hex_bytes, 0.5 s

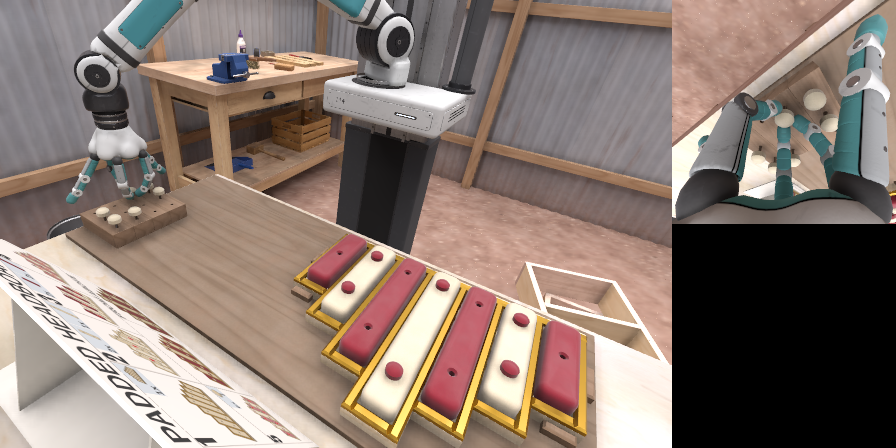R -438 400 703, 0 100 0, 84 0 -54, 20, tips 0 -17 145, 103 -33 138, 11 15 146, -11 14 146, -103 -34 137. Base. Camera 474, 5 54 84, 100 -9 0

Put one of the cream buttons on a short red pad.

7F58096EB800800800F7E8008008007D780A81B80080080080080080081F805813800800800
